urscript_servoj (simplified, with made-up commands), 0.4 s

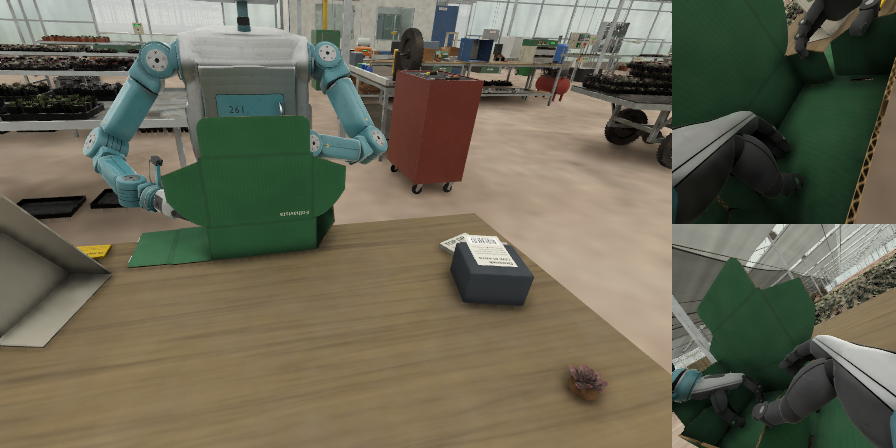R joints 13 41 -27 103 122 -23 -8, 469 -115 906, 2 98 -21, 99 1 12, 64, tips 24 7 125, 21 86 125, 6 86 125. L joints 45 24 -55 106 27 -74 33, 488 48 837, -2 -3 -100, -88 47 0, 34, tips 15 -22 124, 21 -71 125, 4 -71 125. Torso joints 292. Base. Camera 1249 -22 1287, -84 23 -49, 24 97 3
right: servoj([0.2186, 0.7116, -0.4766, 1.7940, 2.1273, -0.4045, -0.1458])
right: rq_move(86)
right: set_thumb([0.024, 0.007, 0.125])
right: set_index([0.021, 0.086, 0.125])
right: set_middle([0.006, 0.086, 0.125])
left: servoj([0.7793, 0.4214, -0.9564, 1.8562, 0.4736, -1.2856, 0.5680])
left: rq_move(164)
left: set_thumb([0.015, -0.022, 0.124])
left: set_index([0.021, -0.071, 0.125])
left: set_middle([0.004, -0.071, 0.125])
set_torso([0.292])
set_base([0.000, 0.000, 0.0000])

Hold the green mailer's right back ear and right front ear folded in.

right: servoj([0.2388, 0.6689, -0.4689, 1.7309, 2.1631, -0.4417, -0.2245])
right: rq_move(193)
right: set_thumb([0.017, 0.032, 0.122])
right: set_index([0.021, 0.069, 0.124])
right: set_middle([0.004, 0.077, 0.124])
left: servoj([0.7693, 0.4221, -0.9613, 1.8425, 0.4677, -1.2686, 0.5657])
left: rq_move(167)
left: set_thumb([0.015, -0.024, 0.124])
left: set_index([0.021, -0.070, 0.125])
left: set_middle([0.004, -0.072, 0.125])
